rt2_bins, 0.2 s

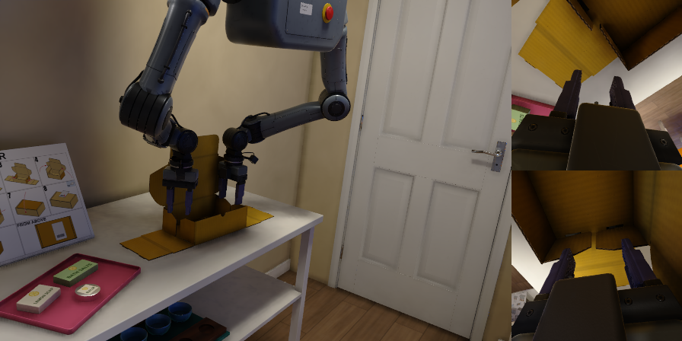R 262 -141 86, 1 0 -100, 100 -2 1, 67. L 217 134 119, -1 0 -100, -80 -59 0, 42. Base. Camera -756 1009 610, 60 -75 -26, -76 -64 9

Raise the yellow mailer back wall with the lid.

0 128 128 128 128 128 128 71 138 164 119 128 126 177 130 128 128 128
